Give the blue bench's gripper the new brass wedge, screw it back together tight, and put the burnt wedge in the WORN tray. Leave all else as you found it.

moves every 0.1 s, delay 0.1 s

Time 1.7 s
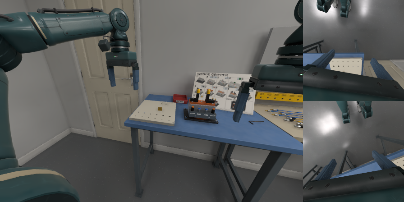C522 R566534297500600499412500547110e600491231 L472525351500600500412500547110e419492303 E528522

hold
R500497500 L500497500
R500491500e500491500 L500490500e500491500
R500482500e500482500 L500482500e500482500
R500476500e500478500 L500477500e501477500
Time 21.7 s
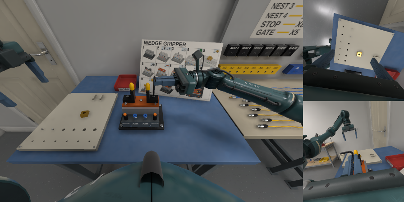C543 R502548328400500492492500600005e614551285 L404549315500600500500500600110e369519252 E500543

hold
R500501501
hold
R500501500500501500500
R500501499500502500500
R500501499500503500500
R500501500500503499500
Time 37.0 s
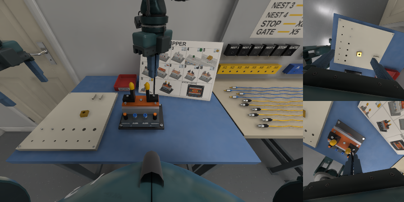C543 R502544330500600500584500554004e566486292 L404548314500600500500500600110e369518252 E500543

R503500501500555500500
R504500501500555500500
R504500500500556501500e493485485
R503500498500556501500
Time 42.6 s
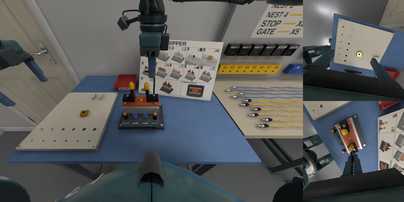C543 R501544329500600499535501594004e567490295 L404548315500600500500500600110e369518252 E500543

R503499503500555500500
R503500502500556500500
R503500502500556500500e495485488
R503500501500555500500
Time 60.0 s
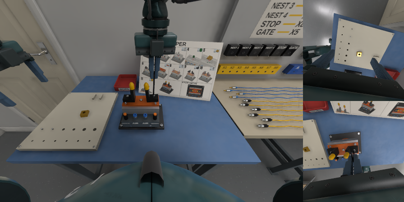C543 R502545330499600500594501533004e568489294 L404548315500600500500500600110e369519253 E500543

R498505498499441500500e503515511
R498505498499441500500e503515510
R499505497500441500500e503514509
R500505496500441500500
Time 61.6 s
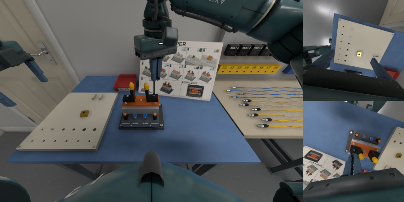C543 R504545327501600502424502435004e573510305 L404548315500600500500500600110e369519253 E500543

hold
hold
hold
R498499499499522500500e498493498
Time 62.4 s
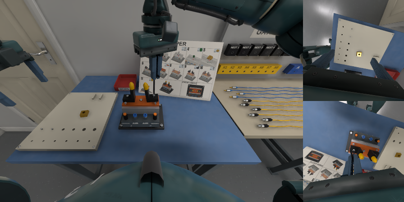C543 R502543324501600501404501473004e572501301 L404548315500600500500500600110e369518253 E500543

R480495482500555501500e485480491
R475496486500555501500e479482492
R472497491500555501500e474483492
R472498497500554501500e472485492
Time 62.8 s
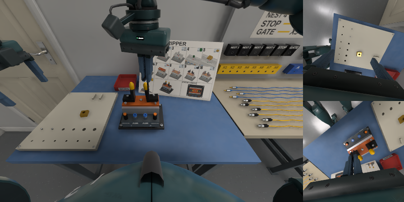C543 R493541318501600500415501552004e563493297 L404548315500600500500500600110e369518252 E500543

R473499501500554501500e472487492
R475500505500555501500e473490492
R478501508500555501500e475494494
R482501511500555500500e478498496
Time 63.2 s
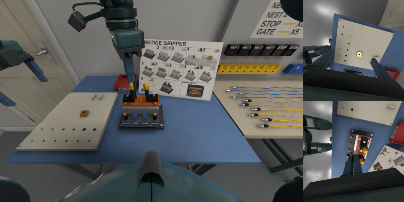C543 R482540319501600499481501598004e551489294 L404548315500600500500500600110e369518252 E500543

R485502513500555500500e480498496
R489502514500555501500e482496494
R492502514500554501500
R495502514500554500500
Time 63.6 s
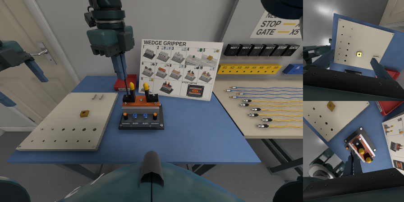C543 R476541324500600498559501580004e543488292 L404548314500600500500500600110e369519252 E500543

R498502513500555500500
R501502511501555500500
R503502509501555500500
R503503505500554500500e494491489
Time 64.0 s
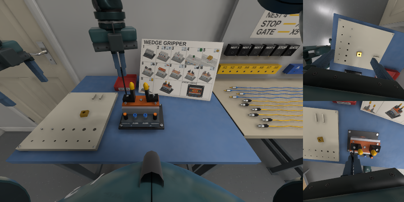C543 R476542330499600499599501511004e540486290 L404548314500600500500500600110e369518252 E500543

R503504501500551500500e497492491
R502502500500532500500
hold
hold
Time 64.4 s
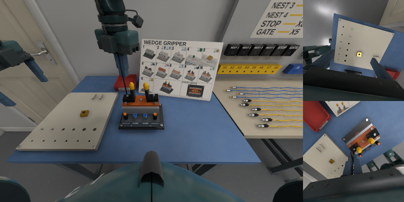C543 R477543330499600500589501454004e539484287 L404548315500600500500500600110e369518252 E500543

R500500499500500500500
hold
R500500500
R500501500500503500500
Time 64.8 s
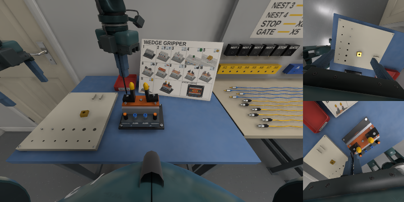C543 R477543330499600500589501454004e539484287 L404548315500600500500500600110e369518252 E500543

R502502500499520500500e501500500
R503503500499538500500e502499499
R503504499499546500500e504499500
R502504498500545500500e502497498
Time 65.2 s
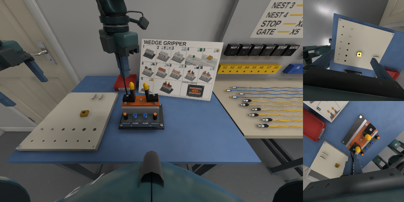C543 R478544330499600500565500424004e540483287 L404548314500600500500500600110e369518252 E500543

R501504498500532500500e500497497
R500504499500517500500e501500500
R500506500500505500500e504504505
R500507501500494500500e505506508
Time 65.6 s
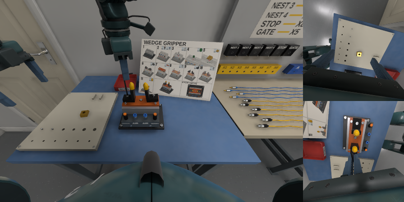C543 R478546330499600500530501404004e540483287 L404548315500600500500500600110e369518252 E500543

R500506502500472500500
R499505503500451499500
R497505503500441499500
R497504503500440499500
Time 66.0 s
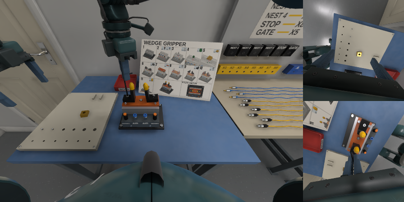C543 R477547330499600500571501430004e543488292 L404549315500600500500500600110e369519252 E500543

R496504502500440499500
R496504501500439500500
R496504500500439500500
R496503499500439500500e499510506
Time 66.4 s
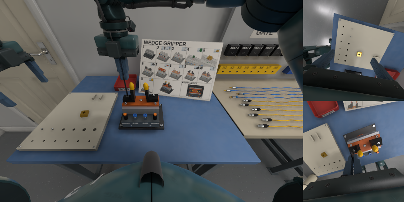C543 R476547331500600499599501512004e543494297 L404549314500600500500500600110e369519252 E500543

R497501498500440500500
R497501498500440500500e499507504
R498501497500439500500
R499501496501440500500
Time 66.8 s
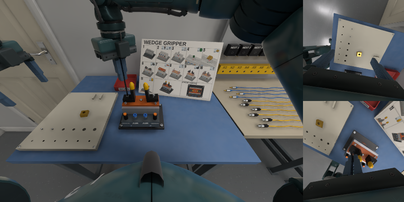C543 R474547330500600499553501585004e542497299 L404548315500600500500500600110e369518252 E500543

R500501496500440500500
R501501497500440499500
R501501497500440499500e503506504
R502501497500440499500
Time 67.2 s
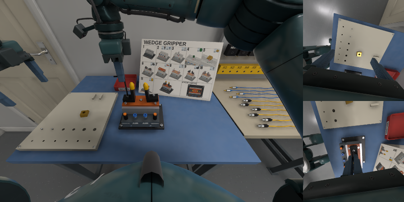C543 R474547328501600500466500594004e543501301 L404548315500600500500500600110e369518252 E500543

R503501498500441500500
R504501498500441500500
R504501499500441499500
R504501500500440499500
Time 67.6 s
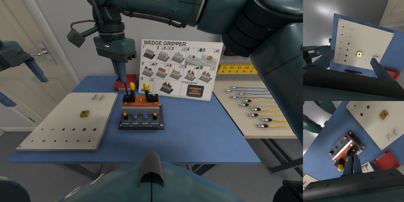C543 R475547327500600501405500532004e546505304 L404549315500600500500500600110e369519252 E500543

R504500501500440499500
R504500502500440500500e505506503
R504500503500441500500
R503499502501449500500
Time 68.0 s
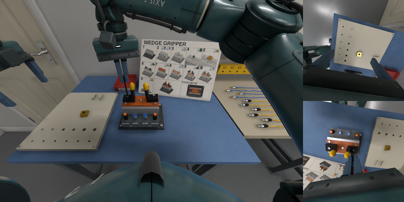C543 R477547327500600500416500446004e547508306 L404549315500600500500500600110e369519252 E500543

R501494501501488500500
R499489499500530500500
R497491498500551500500
R496497498500555500500
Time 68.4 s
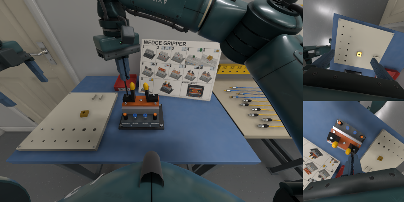C543 R477544327500600501415500447004e547506305 L404548315500600500500500600110e369518252 E500543

R496500499500554500500
R496500500500554500500e495490494
R496500500500555500500e495490494
R497500501500555501500e497490494
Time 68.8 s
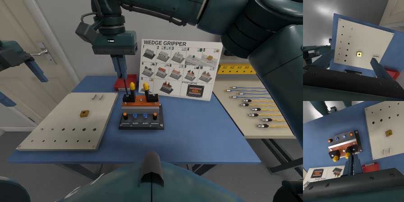C543 R476544327501600501403501526004e544502302 L404548314500600500500500600110e369518252 E500543

R497500502500555501500
R498500503500554501500
R498500503500554500500
R499500503500555500500
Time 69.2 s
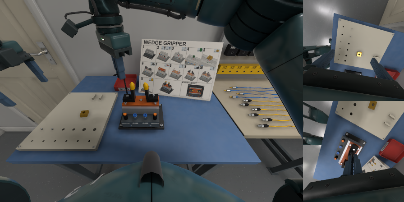C543 R474544328501600500453500588004e543499300 L404548314500600500500500600110e369518252 E500543

R500500504500555500500
R500500504500554501500
R501500503500554501500
R502500503500555500500e499490493
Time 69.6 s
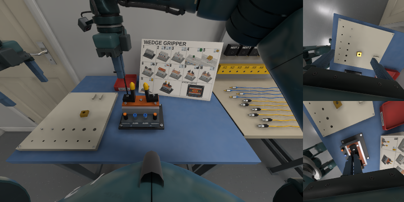C543 R474544330501600499533500594004e542497298 L404548315500600500500500600110e369518252 E500543

R502500503500555500500
R502500502500555500500
R503500502500555501500
R504500501500554501500
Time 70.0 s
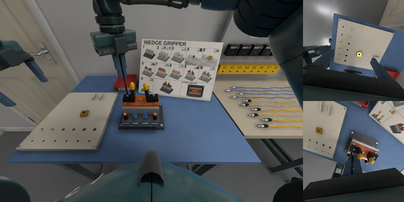C543 R475544331500600499592500539004e542492296 L404548315500600500500500600110e369518252 E500543

R504499500500554500500
R503500499499551500500
R502500500499532500500
R501500500500511500500
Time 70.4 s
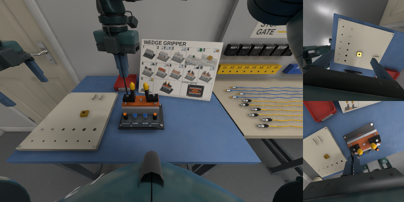C543 R477544331499600499594500465004e542489293 L404548315500600500500500600110e369518252 E500543

R500500500500502500500
hold
R500500500500503500500
R501501500500516500500
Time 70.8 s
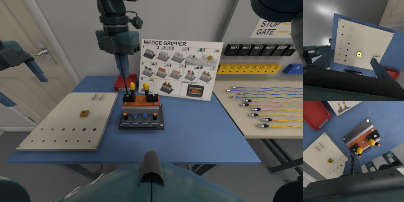C543 R477544331499600499592500461004e542489293 L404548314500600500500500600110e369518252 E500543

R502501500500530500500
R502500499500536500500
R501500498500537500500
R501502498500538500500
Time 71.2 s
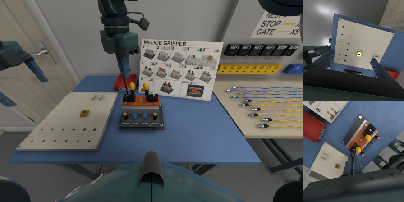C543 R478544331499600500566501425004e542486290 L404548314500600500500500600110e369518252 E500543

R501503498500536500500
R501503498500525500500
R501504499500513500500
R500506500500503500500
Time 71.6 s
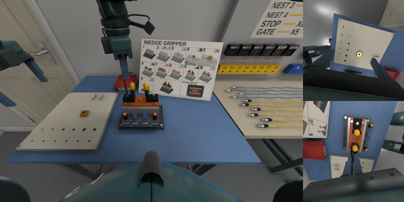C543 R478546330499600500528501404004e541484288 L404548315500600500500500600110e369518252 E500543

R499507500500494500500
R499506501500474500500
R498506503499455499500
R497505503499446499500
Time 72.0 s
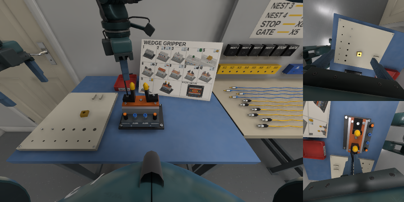C543 R478546330499600501550501413004e542486291 L404548315500600500500500600110e369519253 E500543

R497505502500443499500
R497505501500443500500e502512510
R497505501499444500500e500512509
R497505500500443499500
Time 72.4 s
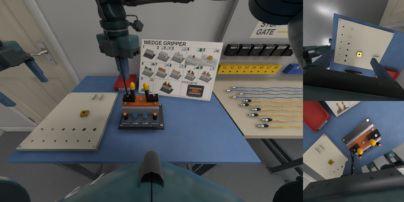C543 R476546331499600500597501477004e542491295 L404548315500600500500500600110e369519253 E500543

R497505500500443499500
R497505499500443499500
R497502499500444500500
R498501498500444500500
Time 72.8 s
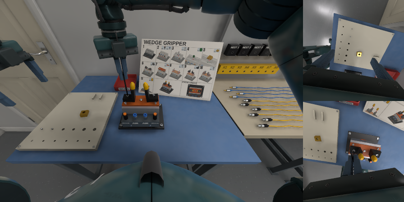C543 R475547330501600499582500558004e542496298 L404548314500600500500500600110e369518252 E500543

R498501497500444500500
R499501497500444500500
R500501497500444500500e503506505
R501501497500444500500
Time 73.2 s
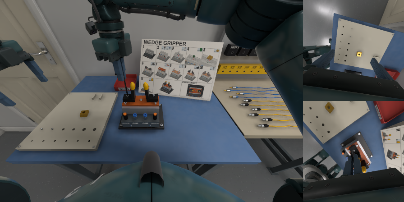C543 R474547329501600500513500599004e543500301 L404548315500600500500500600110e369518252 E500543

R501501497500444500500
R502501497500444499500
R503501498500444499500
R503501499499445500500
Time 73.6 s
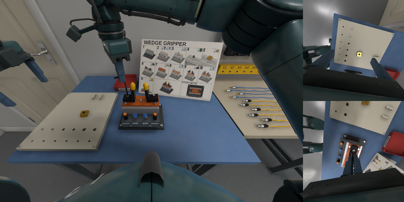C543 R475547328501600501434500576004e545503303 L404549315500600500500500600110e369519252 E500543

R504501499499445500500
R504501500500445499500e505505502
R504501500501445499500
R504501501501445499500
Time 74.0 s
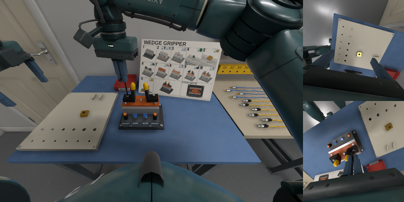C543 R476547327500600500400500503004e546506305 L404548315500600500500500600110e369519252 E500543

R504501502500445500500
R503500503500445500500
R502499503500452499500
R500494501500490499500
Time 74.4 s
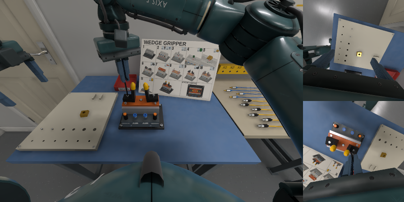C543 R477547328499600500430500429004e547510306 L404548315500600500500500600110e369518252 E500543

R499489499501532500500
R498491498501552500500
R497497498500554500500
R496500499500554501500e497490495
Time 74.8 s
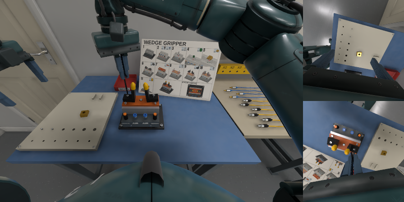C543 R477544327500600501406501466004e546506305 L404548315500600500500500600110e369518252 E500543

R496500500500555501500e498490495
R497500500500555501500e497490495
R497500501499554501500
R497500502499554500500
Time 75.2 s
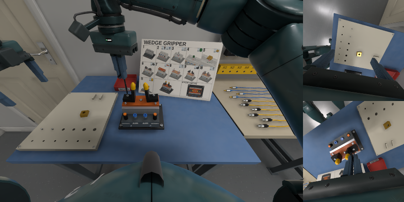C543 R475544327500600501411500546004e544502302 L404548315500600500500500600110e369518252 E500543

R497500503500555500500
R498500503500555500500
R499500503500555500500
R500500503500554500500
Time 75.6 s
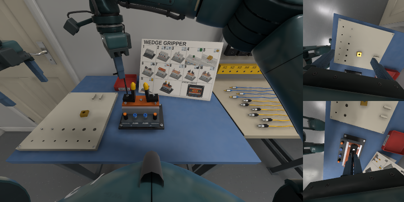C543 R474544329501600499473501596004e542500301 L404548315500600500500500600110e369518252 E500543

R500500503500554500500
R501500503500555501500e499490494
R501500503500555501500
R502500503500555500500
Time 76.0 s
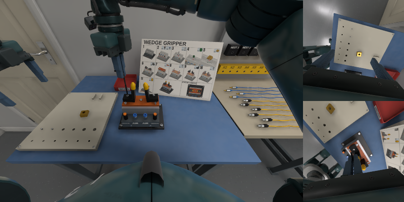C543 R475544330500600499552501585004e542496298 L404548314500600500500500600110e369518252 E500543

R503500503500554500500
R503500502500554500500
R503499501500555500500
R503500500500555500500e499488491
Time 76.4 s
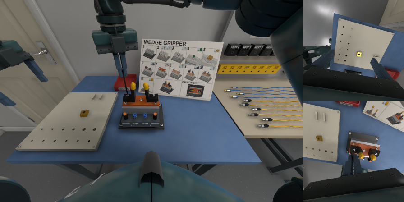C543 R476544331500600499598500520004e542492296 L404548315500600500500500600110e369518252 E500543

R503500500500551500500
R502500499500532500500
R501500500
hold
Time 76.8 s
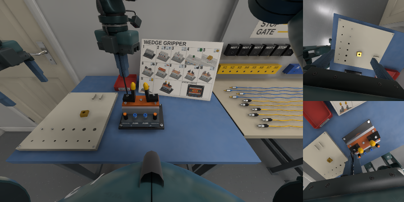C543 R477544331500600500592500461004e542489293 L404548315500600500500500600110e369518252 E500543

R500500500500500500500
R500500500
R500500500500503500500
R501500499499517500500
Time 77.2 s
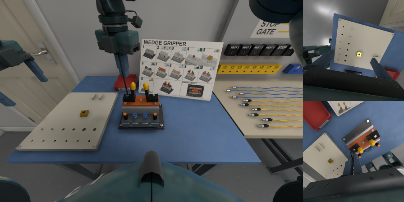C543 R477544331500600500591500460004e542489293 L404548314500600500500500600110e369518252 E500543

R502501498499531501500
R503501498500537501500
R502500498500539500500
R501501498500539500500
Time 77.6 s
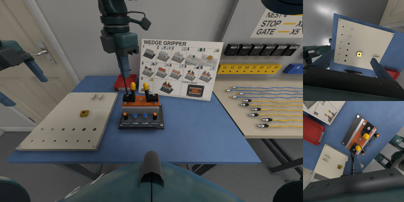C543 R478544330499600500559501419004e542486290 L404548315500600500500500600110e369518252 E500543

R501503498500537500500e496491490
R501504499500526500500
R500504499500513500500
R500506500
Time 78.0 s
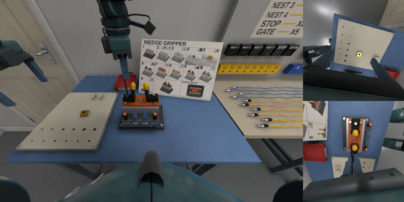C543 R478546330499600500524501403004e541484288 L404548314500600500500500600110e369518252 E500543

R500506500500495500500
R499504502500474500500
R499502503500454500500
R498502503500446500500
